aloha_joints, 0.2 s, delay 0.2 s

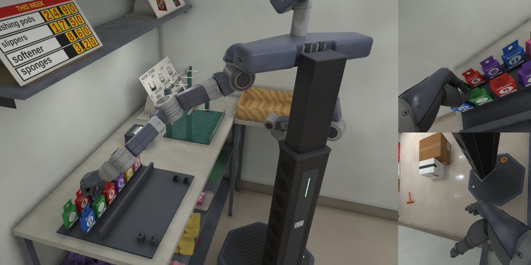R joints -18 -16 -14 90 -15 -109 -73, 147 -228 -21, -10 -90 -43, -49 42 -76, 96, tips 15 -12 123, 21 106 124, 4 106 125, -13 107 122, -28 104 102. L joints 82 66 82 46 -23 -70 -84, 30 805 124, 6 9 -99, -55 -83 -11, 0, tips 15 -41 124, 16 -53 126, 6 -44 69, -10 -40 61, -21 -39 56. Torso joints 671. Base. Camera -965 815 944, 79 -33 -51, -38 -92 1
[1.423, 1.151, 1.428, 0.808, -0.395, -1.217, -1.471, 0.00, 0.015, -0.041, 0.124, 0.016, -0.053, 0.126, 0.006, -0.044, 0.069, -0.010, -0.040, 0.061, -0.021, -0.039, 0.056, -0.315, -0.275, -0.237, 1.567, -0.269, -1.907, -1.280, 1.00, 0.015, -0.012, 0.123, 0.021, 0.106, 0.124, 0.004, 0.106, 0.125, -0.013, 0.107, 0.122, -0.028, 0.104, 0.102, 0.671, 0.000, 0.000, 0.000]

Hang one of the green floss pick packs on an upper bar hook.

[1.382, 1.246, 1.398, 0.918, -0.458, -1.338, -1.416, 0.00, 0.016, -0.051, 0.122, 0.018, -0.042, 0.122, 0.006, -0.044, 0.066, -0.010, -0.041, 0.057, -0.021, -0.039, 0.053, -0.315, -0.275, -0.237, 1.563, -0.268, -1.903, -1.279, 1.00, 0.015, -0.012, 0.123, 0.021, 0.106, 0.124, 0.004, 0.106, 0.125, -0.013, 0.107, 0.122, -0.028, 0.104, 0.102, 0.672, 0.000, 0.000, 0.000]
